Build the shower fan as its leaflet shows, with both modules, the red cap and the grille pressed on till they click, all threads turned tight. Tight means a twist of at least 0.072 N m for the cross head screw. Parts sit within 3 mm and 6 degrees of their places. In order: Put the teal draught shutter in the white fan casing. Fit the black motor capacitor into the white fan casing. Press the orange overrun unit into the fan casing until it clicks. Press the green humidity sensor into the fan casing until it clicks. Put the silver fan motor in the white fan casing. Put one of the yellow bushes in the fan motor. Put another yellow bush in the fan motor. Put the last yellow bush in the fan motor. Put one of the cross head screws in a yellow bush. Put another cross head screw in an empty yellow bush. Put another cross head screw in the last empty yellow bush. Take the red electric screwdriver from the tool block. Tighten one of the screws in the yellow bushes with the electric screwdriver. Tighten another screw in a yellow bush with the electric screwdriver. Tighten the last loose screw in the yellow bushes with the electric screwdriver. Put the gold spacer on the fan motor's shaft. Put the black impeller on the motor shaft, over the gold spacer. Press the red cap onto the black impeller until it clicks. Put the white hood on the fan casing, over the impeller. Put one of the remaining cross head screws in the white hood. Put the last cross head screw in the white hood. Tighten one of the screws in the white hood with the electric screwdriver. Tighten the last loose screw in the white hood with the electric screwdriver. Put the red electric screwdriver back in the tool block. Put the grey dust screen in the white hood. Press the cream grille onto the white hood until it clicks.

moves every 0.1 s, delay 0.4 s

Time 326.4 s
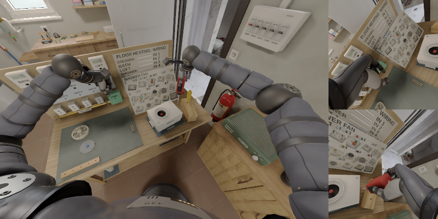C550 R524600389506600498501502600032t531525623i518574626m502570626r487562621l473565609e578558308 L428592356498600501494501400006t515468624i515438625m506456574r490460566l479461559e374579281 E508550

L498497498
hold
Rt493528491i501477494
hold
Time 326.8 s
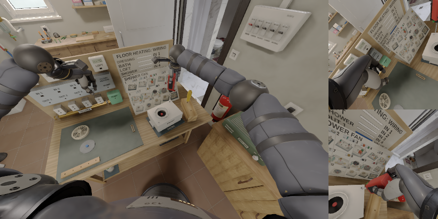C550 R512603398507600498497502600032t531525623i519574626m502570626r488562621l473565609e561557311 L416584351500600500499500400006t515468624i515438625m506456574r490460566l479461559e367568270 E508550

L500500499
hold
hold
hold
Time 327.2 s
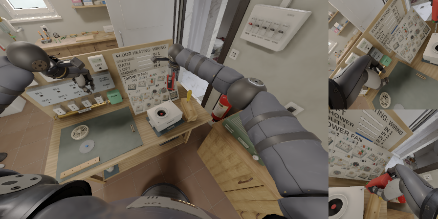C550 R511602399506600499496502600032t531525623i519574626m502570626r488562621l473565609e559556311 L415583350500600500500500400006t515468624i515438625m506456574r490460566l479461559e366567269 E508550

hold
hold
hold
L501499499
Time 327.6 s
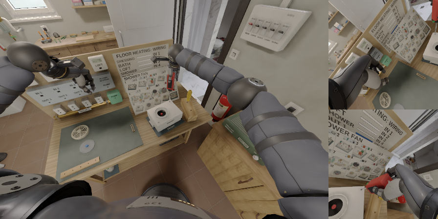C550 R511602399506600499496501600032t530524624i519574626m502570626r488562621l473565609e560556311 L415584350500600500500500400006t515468624i515438625m506456574r490460566l479461559e367567269 E508550

hold
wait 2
R499501499501500498500
R498503499501500497500
R498506499501500498500
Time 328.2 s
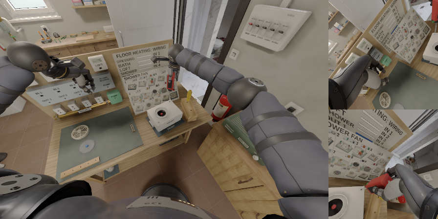C550 R511602399506600499496501600033t530524624i519574626m502570626r488562621l473565609e560556311 L416583350500600500500500400006t515468624i515438625m506456574r490460566l479461559e367567269 E508550

R500507500
R501506500
R501504500
R501503499
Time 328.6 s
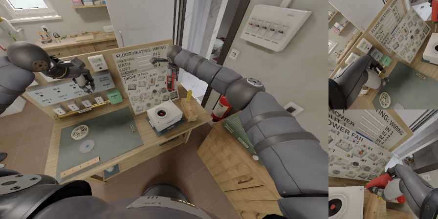C550 R511603399509600500496501600033t530524624i519574626m502570626r488562621l473565609e559556311 L416583350500600500500500400006t515468624i515438625m506456574r490460566l479461559e367567269 E508550

R500502499
R500503499
R500504499
R501505500 L500500499
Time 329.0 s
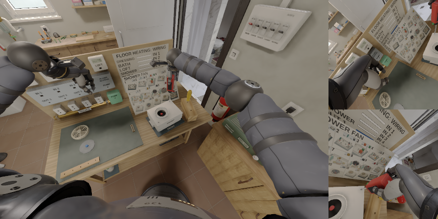C550 R511606399509600500497500600033t530524624i519574626m502570626r488562621l473565609e558558311 L416583350500600500500500400006t515468624i515438625m506456574r490460566l479461559e367567269 E508550

R501507500
R501507500
hold
hold
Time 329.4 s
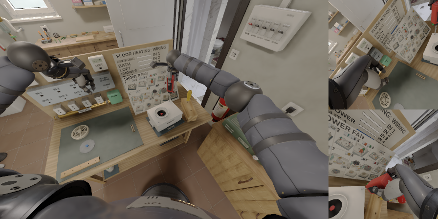C550 R511607399509600500496500600032t530525624i519574626m502570626r488562621l473565609e559559311 L416583350500600500500500400006t515468624i515438625m506456574r490460566l479461559e367567270 E508550

R501507500
hold
hold
hold
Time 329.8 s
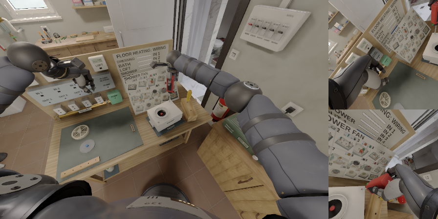C550 R511608399509600501496500600032t530525624i518574626m502570626r488562621l473565609e558559312 L416583350500600500500500400006t515468624i515438625m506456574r490460566l479461559e367567270 E508550

R501507501
hold
hold
hold
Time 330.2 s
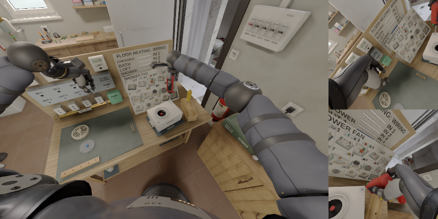C550 R511608399509600501496500600032t530525624i518574626m502570626r488562621l473565609e559559312 L416583350500600500500500400006t515468624i515438625m506456574r490460566l479461559e367567270 E508550

hold
hold
hold
hold
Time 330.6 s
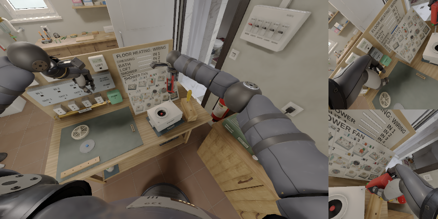C550 R511608399509600501496500600032t530525624i518574626m502570626r488562621l473565609e558559312 L416583350500600500500500400006t515468624i515438625m506456574r490460566l479461559e367567270 E508550

R502507500
hold
hold
hold
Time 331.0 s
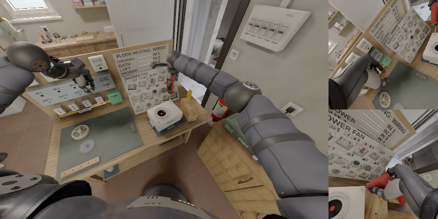C550 R511608399509600501496500600032t530525624i518574626m502570626r488562621l473565609e558559312 L416583350500600500500500400006t515468624i515438625m506456574r490460566l479461559e367567270 E508550

hold
hold
hold
R501507500
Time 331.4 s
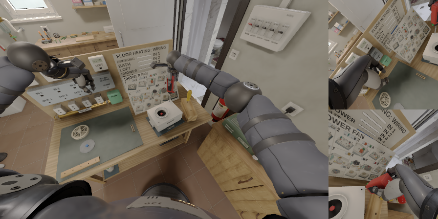C550 R511608399509600501496500600032t530525624i518574626m502570626r488562621l473565609e558560312 L416583350500600500500500400006t515468624i515438625m506456574r490460566l479461559e367567270 E508550

hold
hold
hold
hold
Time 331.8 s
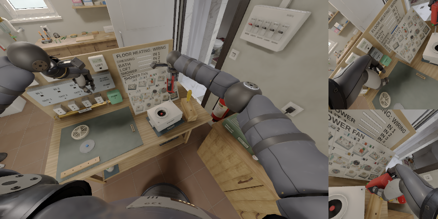C550 R511608399509600501496500600032t530525624i518574626m502570626r488562621l473565609e559560312 L416583350500600500500500400006t515468624i515438625m506456574r490460566l479461559e367567270 E508550

hold
hold
hold
hold
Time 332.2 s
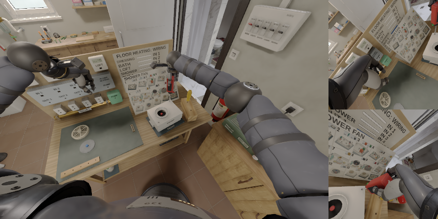C550 R511608399509600501496500600032t530525624i518574626m502570626r488562621l473565609e559560312 L416583350500600500500500400006t515468624i515438625m506456574r490460566l479461559e367567270 E508550

hold
R501507500
hold
hold
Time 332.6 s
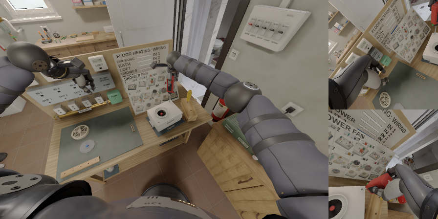C550 R511608399509600501496500600032t530525624i518574626m502570626r488562621l473565609e559560312 L416583350500600500500500400006t515468624i515438625m506456574r490460566l479461559e367567270 E508550

hold
hold
hold
hold
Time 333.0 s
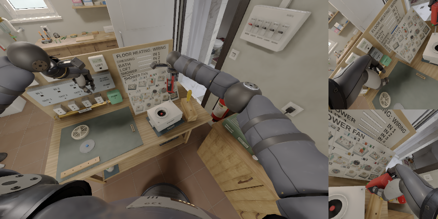C550 R511609399509600501496500600032t530525624i518574626m502570626r488562621l473565609e559560312 L416583350500600500500500400006t515468624i515438625m506456574r490460566l479461559e367567270 E508550

hold
hold
hold
hold
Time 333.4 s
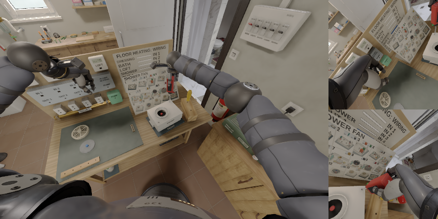C550 R511609399509600501496500600032t530525624i518574626m502570626r488562621l473565609e559560312 L416583350500600500500500400006t515468624i515438625m506456574r490460566l479461559e367567270 E508550

hold
hold
Ri501478494m501490497r500497499
hold
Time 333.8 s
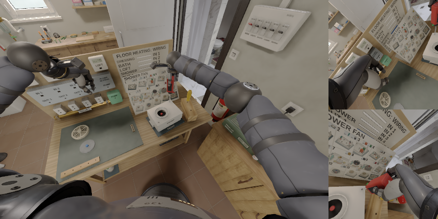C550 R511609399509600501496500600033t529524624i519574626m502571626r488563622l473565609e559560312 L416583350500600500500500400006t515468624i515438625m506456574r490460566l479461559e367567270 E508550

Rt504531490i500479495r500498499
Rt509532489i500481495m500487496
Rt513533488
R504506501
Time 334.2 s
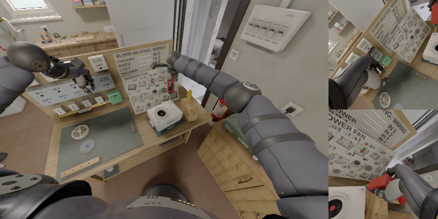C550 R510609399509600501495500600036t521522624i520573626m503573626r488563622l473565609e559560312 L416583350500600500500500400006t515468624i515438625m506456574r490460566l479461559e367567270 E508550

R504507501 L501500502
hold
hold
hold
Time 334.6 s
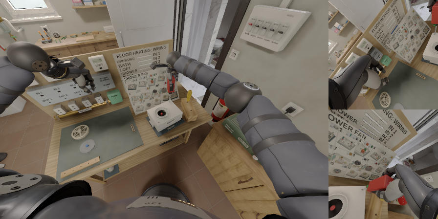C550 R510609399509600501494500600037t517521625i522571626m504574626r488562621l473565609e559560312 L416583350500600500500500400006t515468624i515438625m506456574r490460566l479461559e367567270 E508550

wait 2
R503506501499497499500
R503506501499490499500
R502506501499487500500
R502506501500486500500t511534488i497481495m499487497r500499500
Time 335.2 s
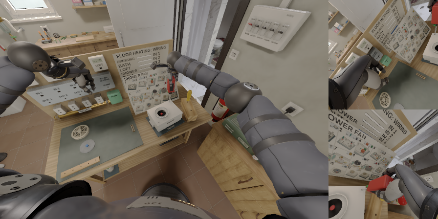C550 R510609399509600501494499600037t517521625i522571626m504574626r488562621l473565609e559560312 L416583350500600500500500400006t515468624i515438625m506456574r490460566l479461559e367567270 E508550

R501506501500486500500
R501506500499486500500t507533488m500490497
R501506500499486500500r500503501
R501506501500487500500
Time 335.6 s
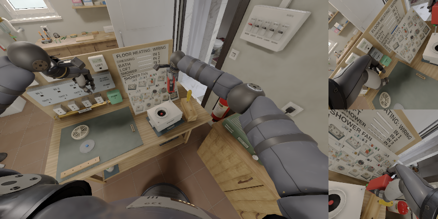C550 R511609399509600502477500597036t523521624i522572626m503572626r488561621l473565609e561561311 L416583350500600500500500400006t515468624i515438625m506456574r490460566l479461559e367567270 E508550

R500506501500492500500t502530490m501492498r500504501e501502499 L500500500
R500505500t501529490m501493498r500500499e500499500
R500502500
R500498500r500497499
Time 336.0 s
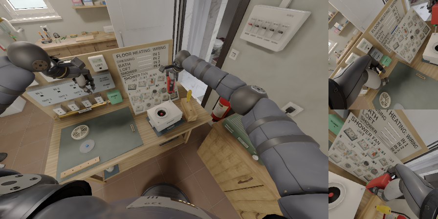C550 R511609399508600504456500590033t530524623i518573626m502570625r488560621l473565609e564562311 L416583350500600500500500400006t515468624i515438625m506456574r490460566l479461559e367567270 E508550

R500495500
R500493500500500500500
R500490500i501479495r500500501
R500485499
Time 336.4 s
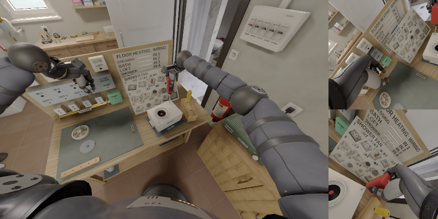C550 R511609399508600505451500587032t532524623i518573626m502569625r488561620l473565609e565563311 L416584350500600500500500400006t515468624i515438625m506456574r490460566l479461559e366567269 E508550

R499476499t499528491r500502501
R499465497t487528491i502478494m502491497r500503500
R496457489
R494463482499501500500i502477494r500500499 L500500497
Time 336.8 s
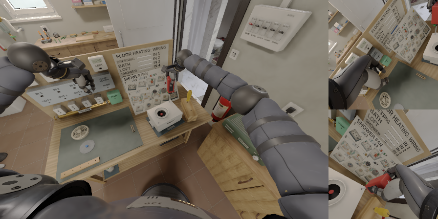C550 R511609399509600504451501587032t532525623i518574626m502570625r488560621l473565609e565562310 L415584350500600500500500400006t515468624i515438625m506456574r490460566l479461559e366567268 E508550

R489470472499504500500t492530490i501478494r500497499e517484497
R485482461499507500500t497531490i500479495e520487497
R482492453499507500500e519492496
R481497450500506500500t499531489e514496497
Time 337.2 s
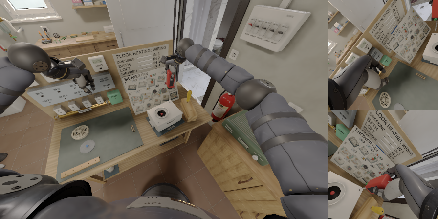C550 R510595397508600505451500587034t527523624i520574626m503571626r487564621l473565609e566557311 L416584350500600500500500400006t515468624i515438625m506456574r490460566l479461559e367567269 E508550

R480499450500506500500e508497498
R480500451499507500500t500532489r501500500e503496499
R480504452499507500500
R481509455499507500500t500531489i500479494
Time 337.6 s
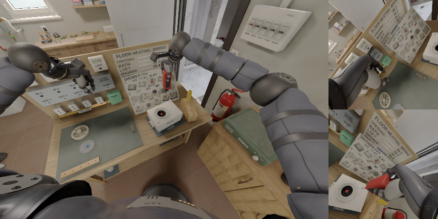C550 R503588380508600504459500591035t525523624i520573626m503571626r487562621l473565609e573551309 L415584350500600500500500400006t515468624i515438625m506456574r490460566l479461559e366567269 E508550

R486522465
R492531478
R497531490
R499523497
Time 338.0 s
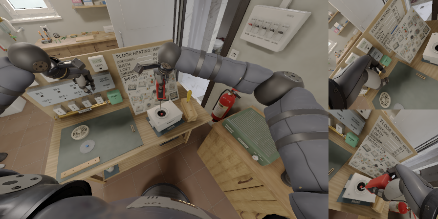C550 R495589359508600504468499595034t529524624i520574626m503571626r488562621l473565609e576550309 L416584350500600500500500400006t515468624i515438625m506456574r490460566l479461559e366567269 E508550

R500512500t498530490r499500500
R500503499
Rr500499500
hold
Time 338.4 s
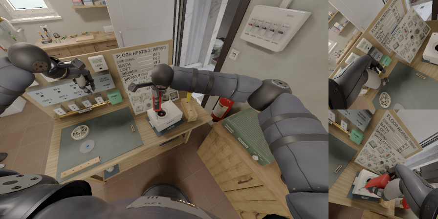C550 R491601351509600503470500596033t531524624i520573626m503570626r488562621l473565609e574556309 L416584350500600500500500400006t515468624i515438625m506456574r490460566l479461559e366567269 E508550

hold
hold
hold
hold
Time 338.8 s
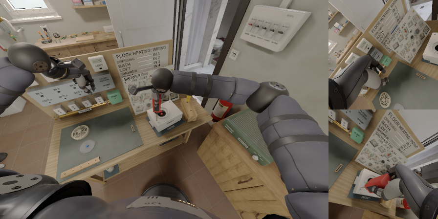C550 R491603351509600502470500595032t533524623i520573626m503569625r488561621l473565609e574558309 L416584350500600500500500400006t515468624i515438625m506456574r490460566l479461559e367567269 E508550

hold
R500500500500500498500
R499501500501500496500e493493502
R499502500501500496500
R499502500500500497500
R500504499
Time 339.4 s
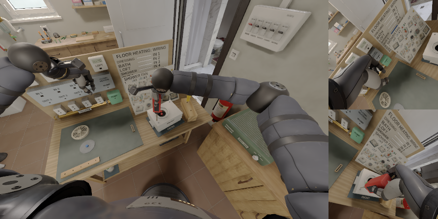C550 R491603351509600502470500595032t533525623i520573626m503569625r488561621l473565609e574558309 L416584350500600500500500400006t515468624i515438625m506456574r490460566l479461559e367567269 E508550

R500506499
R501505499t497529490i500478494r500501500
R501503500
R500502500
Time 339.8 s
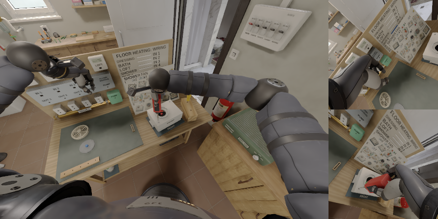C550 R491603351514599503470501595032t533525623i520573626m503569625r488561621l473565609e572556310 L415583350500600500500500400006t515468624i515438625m506456574r490460566l479461559e367567269 E508550

R500503500
R500504499t494528491m500493498r500499500
R500504499
R500505499
